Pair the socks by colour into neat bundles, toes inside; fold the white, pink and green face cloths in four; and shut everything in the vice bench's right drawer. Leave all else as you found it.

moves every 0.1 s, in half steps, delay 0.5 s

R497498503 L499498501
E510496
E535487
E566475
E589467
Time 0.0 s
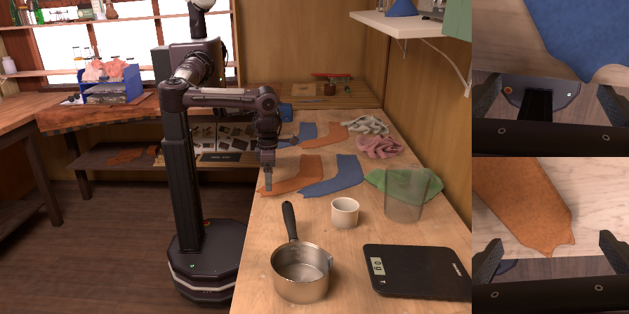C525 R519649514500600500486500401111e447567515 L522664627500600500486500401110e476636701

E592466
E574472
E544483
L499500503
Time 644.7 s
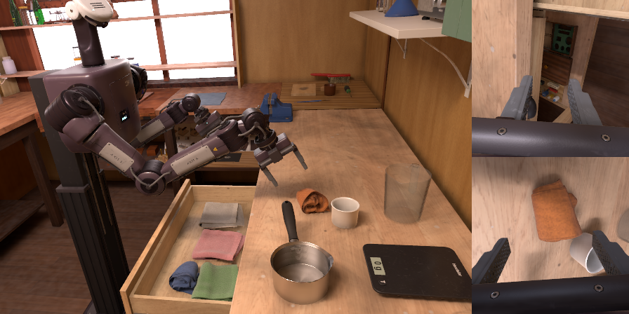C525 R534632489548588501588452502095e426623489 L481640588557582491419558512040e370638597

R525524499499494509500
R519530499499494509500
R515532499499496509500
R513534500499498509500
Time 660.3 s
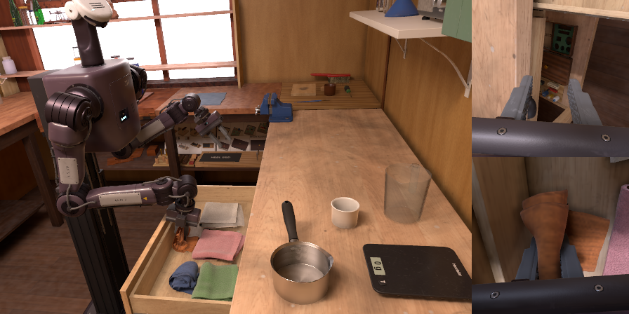C525 R436695504476597504596524485018e359640493 L481640588557582491419558512040e371638597

R510492498498500490500
R510490498498500490507
R508486499498500490500
R508484499498500490507
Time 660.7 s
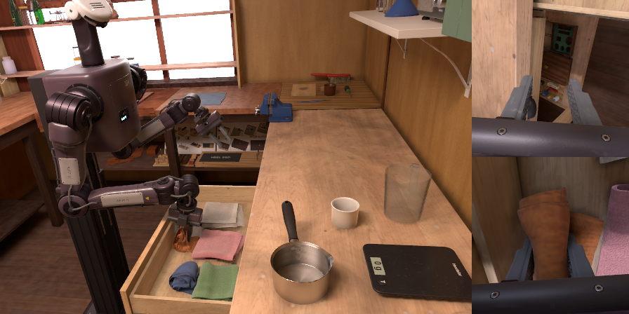C525 R439695503479598503596521484042e360640492 L481640588557582491419558512040e371638597

R506486500499500492500
R506486500500500494507
R506486498
R508488497499500498506
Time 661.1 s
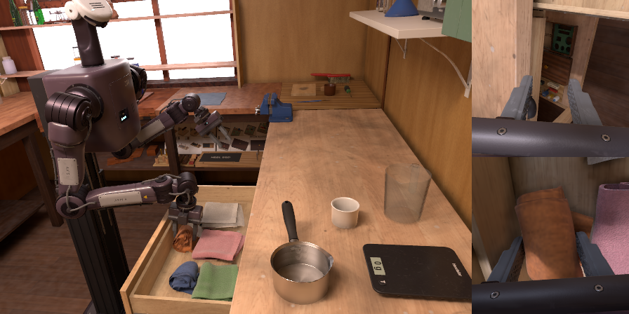C525 R441692503486599502598514484058e359640490 L481640588557582491419558512040e371638597

R506490500
R504492499
R502496499
hold
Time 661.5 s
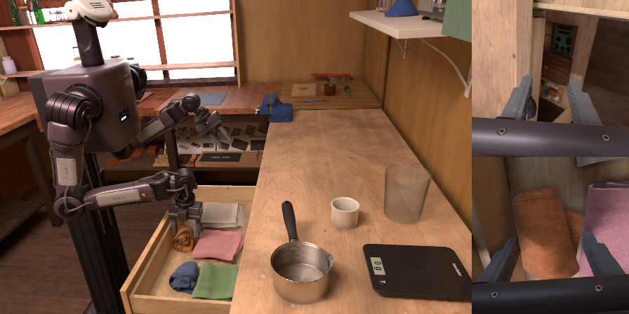C525 R443689503491600501598509484072e359640489 L481640588557582491419558512040e371638597

hold
hold
hold
hold
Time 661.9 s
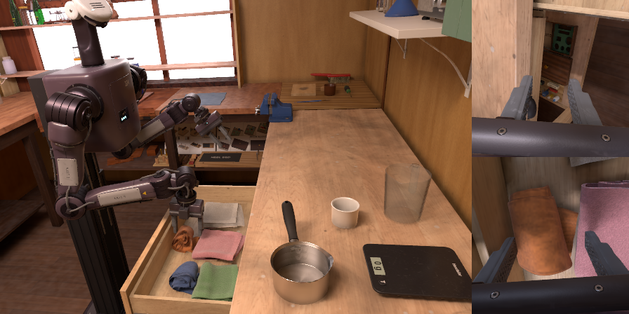C525 R444688503491600501598509484078e360640489 L481640588557582491419558512040e371638597

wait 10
R500492500
R502486499499498498500
R504476499500498496500
R506466498499500492500
R506456498498500488500
R505454496498500484493e488498474
R506454493497500480500e484496469
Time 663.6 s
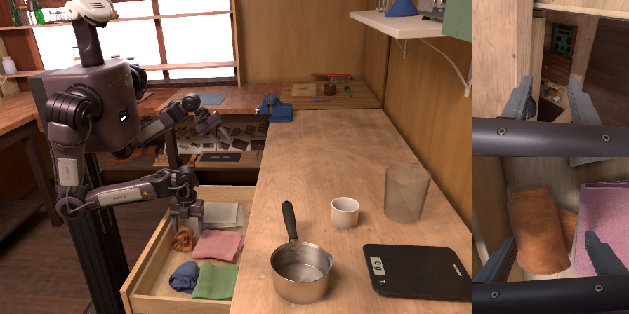C525 R444687503491600501598509484078e360640489 L481640588557582491419558512040e371638597

R505452492497500480482e485494471
R505452492496500478500
R507454491495500476476
R507454489497500475500
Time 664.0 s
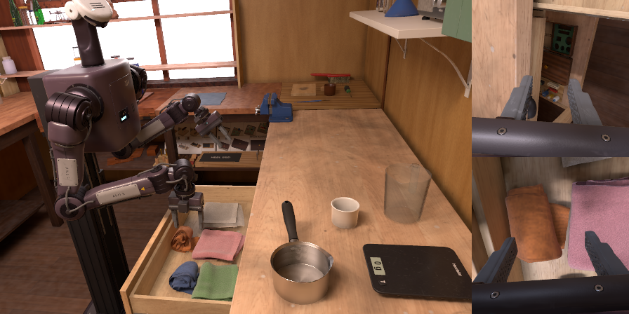C525 R446680502497600500599503485078e359640488 L481640588557582491419558512040e371638597

R506456487497500474488
R504462488497500474500
R502468489496500478496
R501478491498500484500
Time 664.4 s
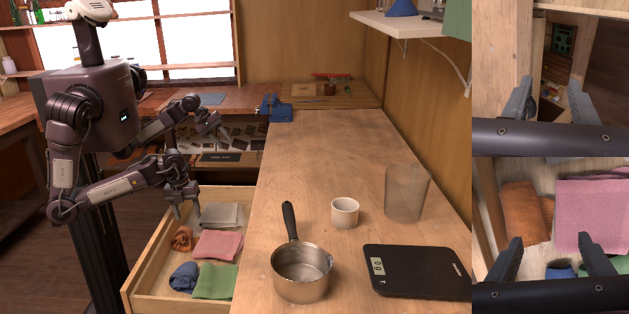C525 R447670501513599498598487485060e355638480 L481640588557582491419558512040e371639597

R500488494498500490500
hold
R498498501
hold
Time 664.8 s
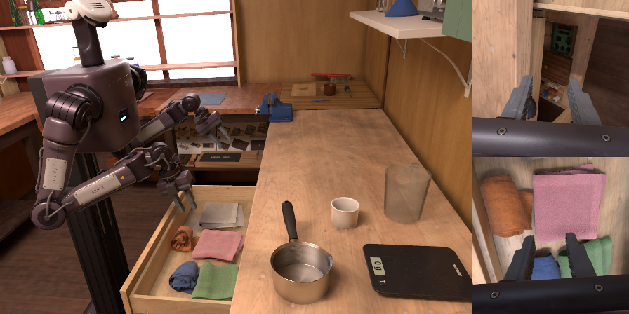C525 R449661498532594495593467486035e351635469 L481640588557582491419558512040e371639597

hold
B496501500
B485503500
B470505500
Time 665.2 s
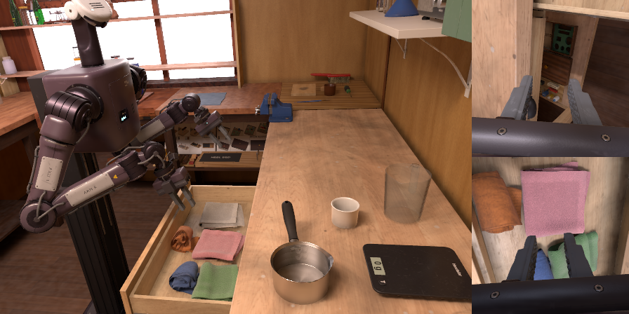C525 R449657497540591494590459486031e349631461 L481640588557582491419558512040e371639597

B457507500
B449509500
B446510500
B450509500
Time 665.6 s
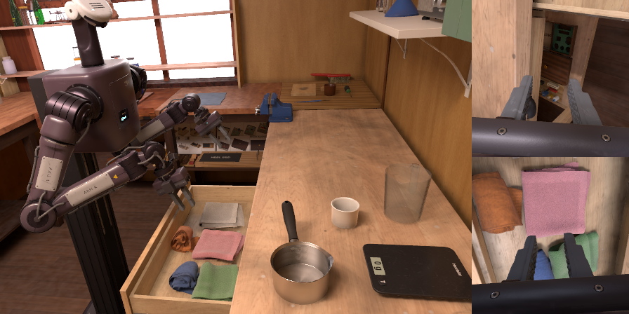C525 R448658497539592494591460486031e347631462 L480640589557582491419557512040e368638598

B459507500
B472505500
B488502500
hold
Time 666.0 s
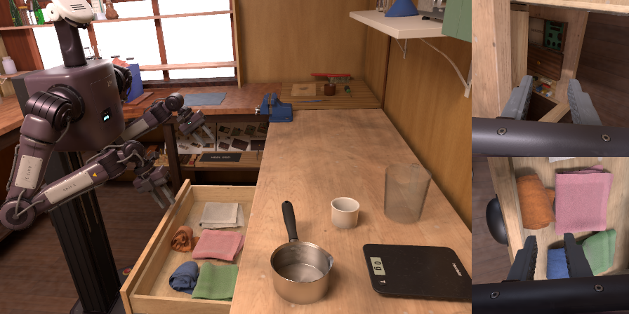C525 R425657504540591494590459486031e326631469 L457639596557581491419558512040e347638605

hold
hold
hold
hold
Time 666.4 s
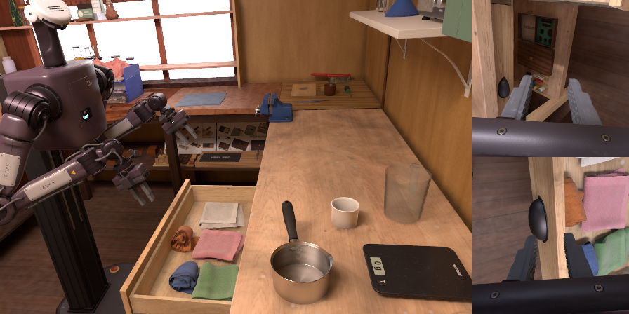C525 R412657509540591493590459486031e314632474 L444639601557581491420558512040e335639609

hold
hold
hold
hold
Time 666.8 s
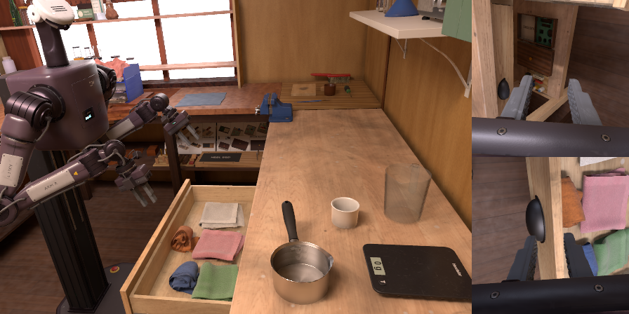C525 R415658508540592494590460486031e314631473 L446640600557582491419557512040e336639609

R496502500499500496497
R490506497499500492491
R488512496498500488500
R487516499499500485500
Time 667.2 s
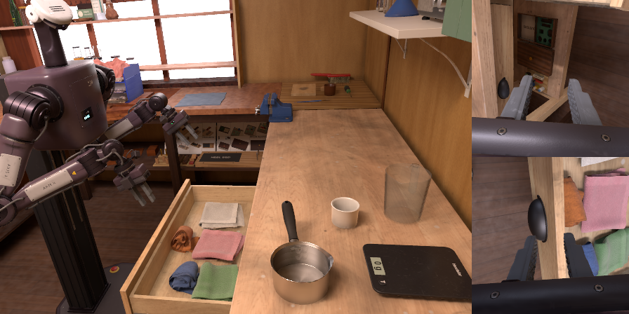C525 R414657508540591494590460486031e314631473 L446640600557582491419558512040e335639609

R487516494500498487500
hold
R494502502499500498500e519482476
Re520490484
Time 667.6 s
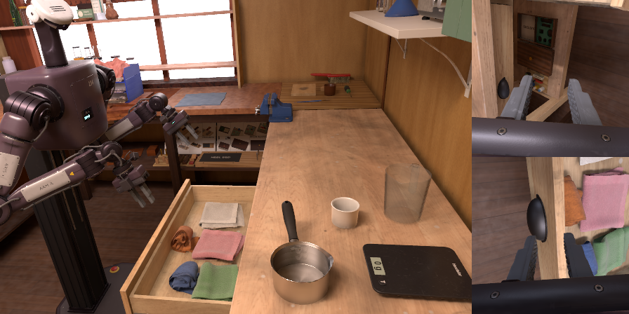C525 R413659508545589492588455486031e314626462 L446640600557582491419558512040e335639609

R498498501500500500500e514498493
Re513504500
hold
Re518502498
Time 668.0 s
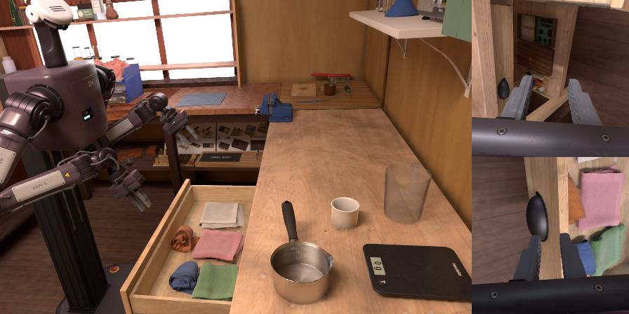C525 R411661507550586492585450487022e320616448 L446640600557582491419558512040e335639609

Re525506497
R499500503500500500493e526504497
R498502507500500496500e538488482
R496506506499500492500e551466464
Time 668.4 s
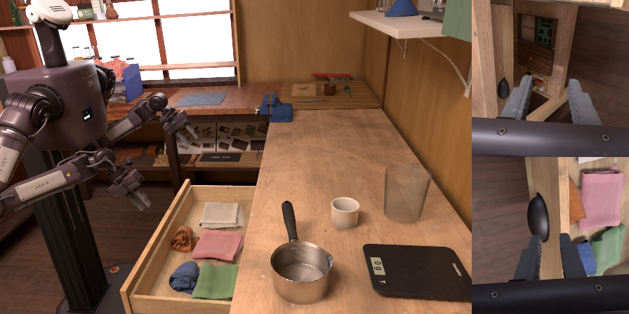C525 R411661507550586492585450487022e324615445 L446640600557582491419558512040e335638609

R492510496497500492500e551456460
R492510501501500491500e557464470
R490510508501500491500e570476481
R490512497497500492496e577474489
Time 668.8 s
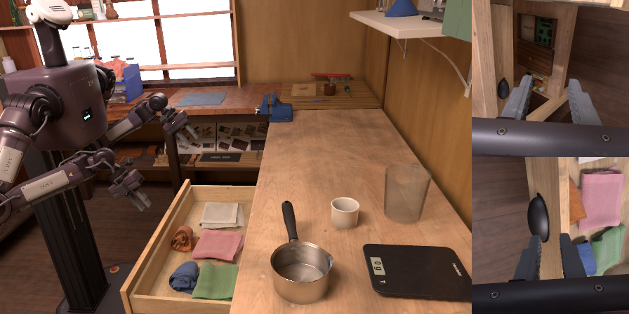C525 R411662508551586493585448487017e330614443 L446640600557582491419558512040e335638609

R490520491496500489500e578488503
R490530491496500482500e554516519
R493534492495500476497e513536525
R493538492495502474500e481540524
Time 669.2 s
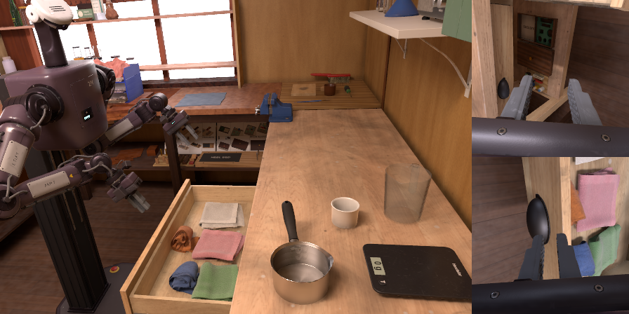C525 R410664507557582493581443487015e344606436 L446640600557582491419558512040e335639609

R495542493495502474495e470538522
R499544496495500474500e470534522
R499544498497500474500e470534522
R499542498497500474500e469534524
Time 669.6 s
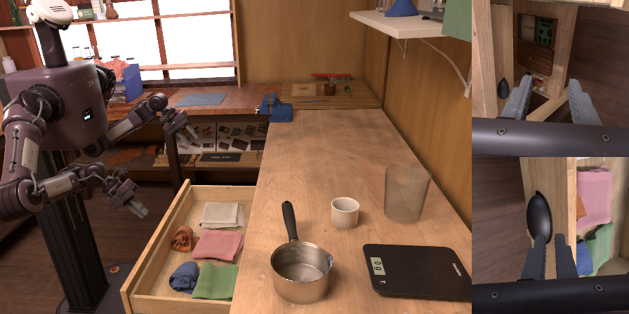C525 R409670505567574490573432489005e354608439 L446640600557582491419558512040e335639609

R506536498495500476500e469532526
R515530499496500478500e476528526
R516524498498500482500e483522523
R513516500498500488500e488514515
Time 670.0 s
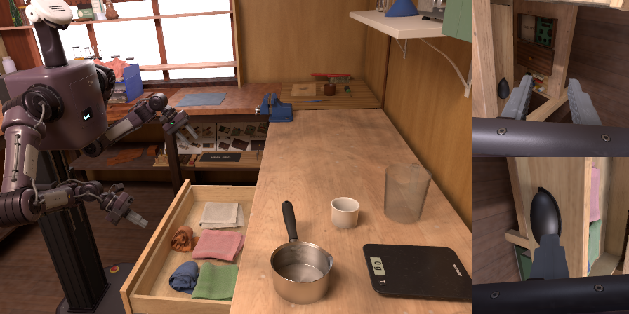C525 R409680504580558488557419491000e348616444 L446640600557582491419558512040e335638609

R508508499500500494500e493508509
R503502501499500498500
hold
R498498501
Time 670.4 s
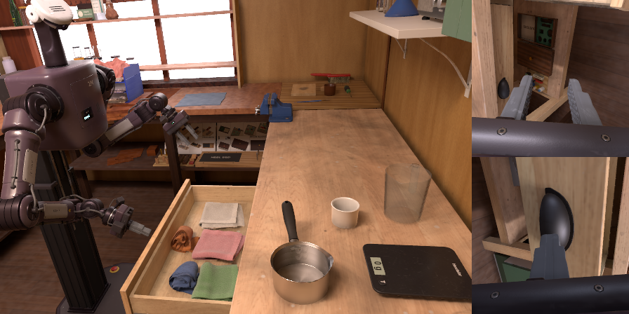C525 R412687503589543486543410493000e342622450 L446640600557582491419558512040e335638609

hold
R500500500
R502500499e494500500
R506498500e489500500
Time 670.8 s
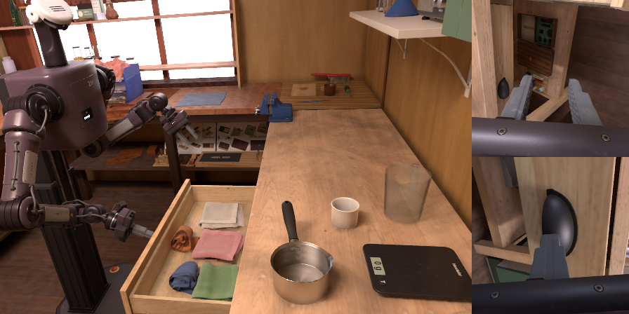C525 R413688503590541486540409494000e341623451 L446640600557582491419558512040e335638609

R510498498e492500501
R516498498499500498500e494500500
R523498498e490502502
R537498495e490502502
R550498492e494502502
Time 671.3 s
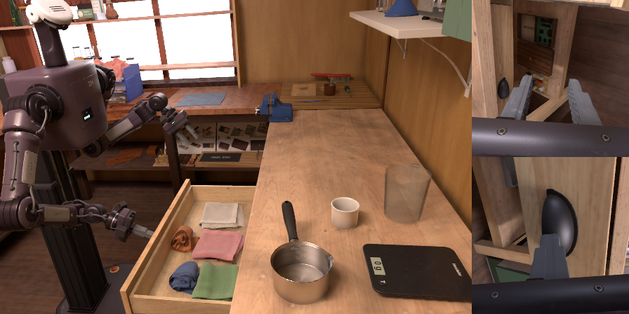C525 R414688502590541486540409494000e340623451 L446640600557582491419558512040e335639609

R559498491500500496500e503502503
R559498491
R557498492
R555498493
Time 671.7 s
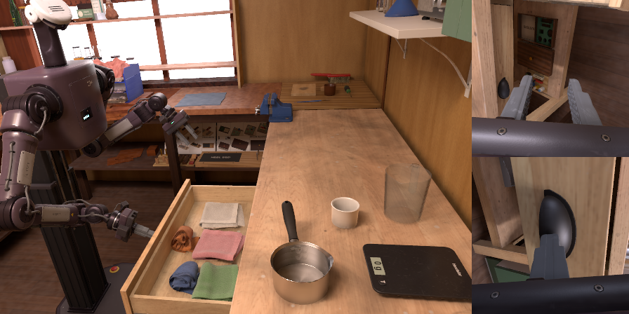C525 R415688502590541486540409494000e338623451 L445640600557582491419558512040e335639609

R555498493499498496500
R555498493
R556498494
R556498494500500496500
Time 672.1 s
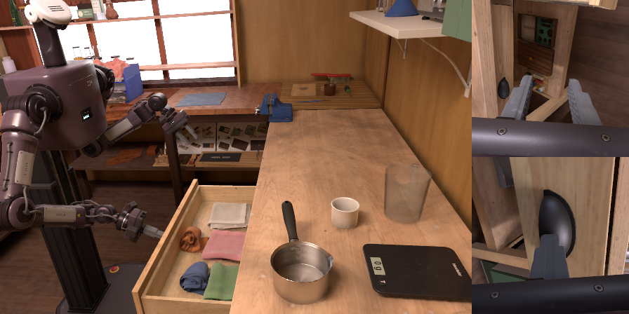C525 R424688501590540485539408494000e337624452 L445640600557582491419558512040e335638609

R556498494
R554498495
R554498495
R556498494
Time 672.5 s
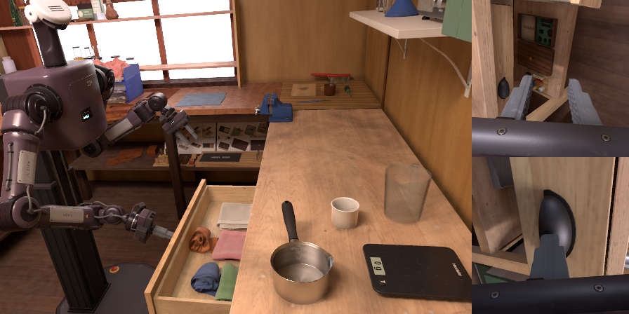C525 R434688499591539485539408494000e342624452 L445640600557582491419558512040e335638609

R556498496500498496500
R556498496
R554498497
R552500498e529500504
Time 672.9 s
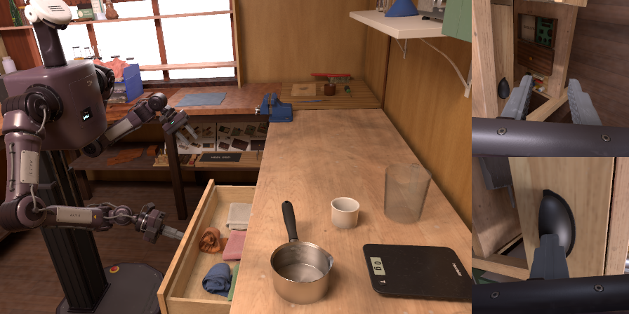C525 R443688497591538485538408494000e345625453 L445640600557582491419558512040e335638609

R552500498
R552500498501498497500
R554500497
R554500497499498498500
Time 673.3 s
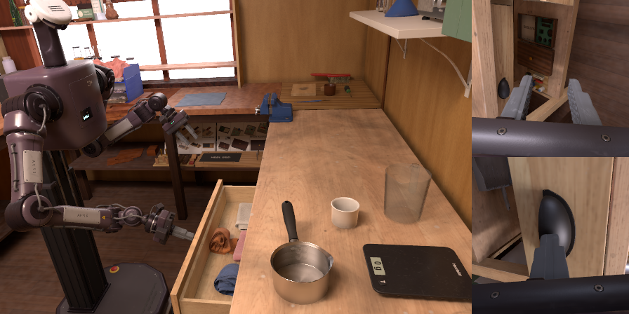C525 R452688496592537485536407494000e349626454 L445640600557582491419558512040e335638609

R552500498499498498500
R553500500501498497500
R553500500
R553500500501496497500
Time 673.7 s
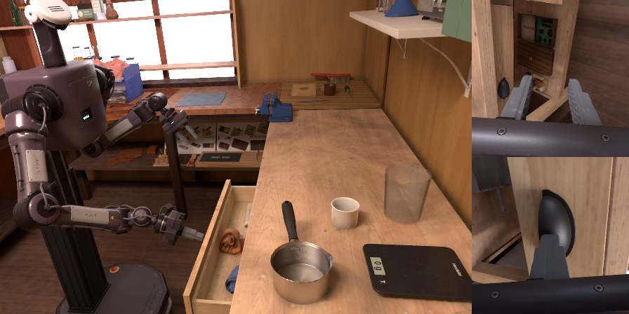C525 R460688494592536485535407494000e354626456 L445640600557582491419558512040e336639609

R551500500
R551500500499498498500
R551500500
R553500500
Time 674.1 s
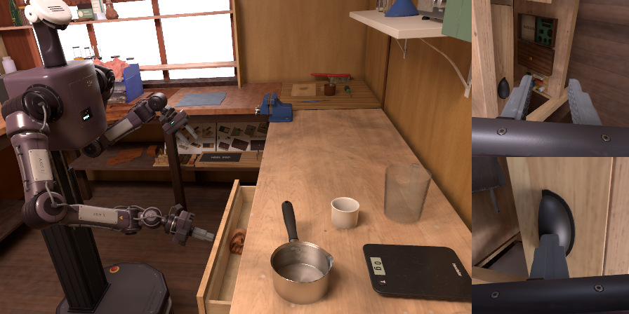C525 R468688493592535484534406494000e357627458 L445640600557582491419558512040e336639609

R551500500
R551500500501496497500
R552500502
R552500502
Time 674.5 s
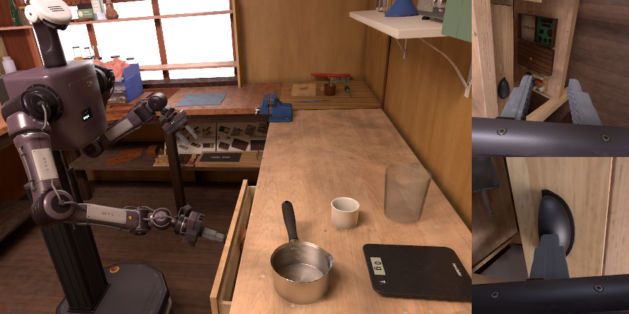C525 R477688491593533484533406495000e361627460 L445640600557582491419558512040e336639609

R552500502502498499500
R551500500501498497500
R548500502
R542500504
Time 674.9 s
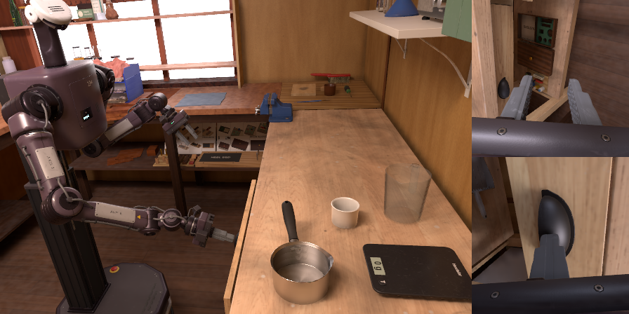C525 R487688490593532484532405495000e368627465 L445640600557582491419558512040e336639609

R536500504
R532500505
R525500505
R522500507
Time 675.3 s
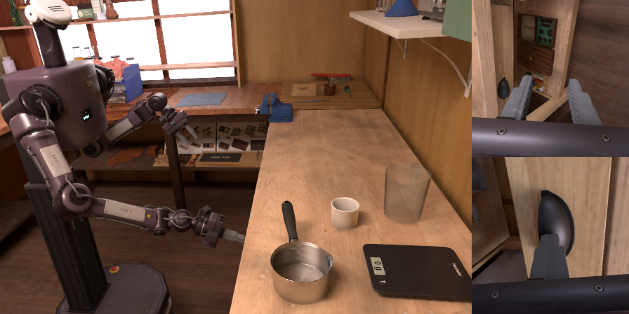C525 R495688488594531484531405495000e373627469 L445640600557582491419558512040e336639609

hold
hold
hold
hold
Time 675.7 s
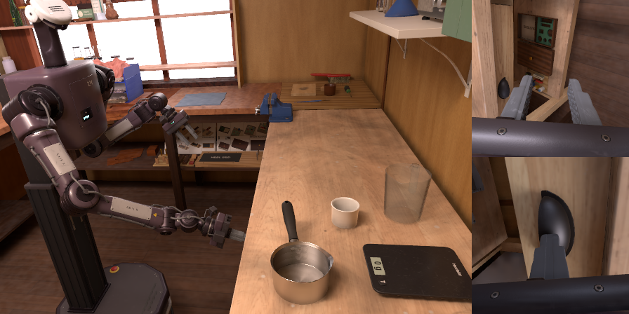C525 R500688487594531484531405495000e376627472 L445640600557582491419558512040e336639609

hold
hold
hold
hold
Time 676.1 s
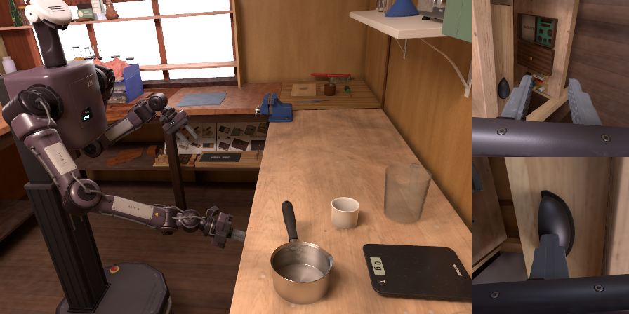C525 R500688487594531484531405495000e377627472 L445640600557582491419558512040e336639609

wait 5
R514500508
hold
R515498507
R518498508
R520498508
R520498508501496497500
R520498508
R520498508
R520498508
R518498508
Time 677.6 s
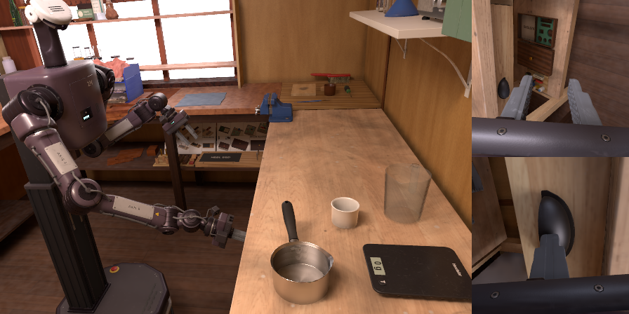C525 R502688487593532484531405495000e378626473 L445640600557582491419558512040e336639609

R518498508
R518498508
R518498508
R518498508
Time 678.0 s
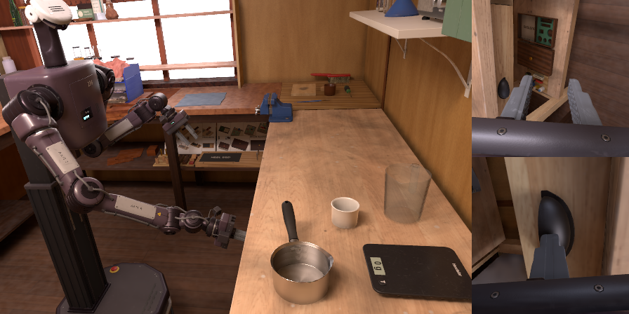C525 R503688487594531484530405495000e379626474 L445640600557582491419558512040e336639609

R518498508
R518498508
R518498508
R518498508
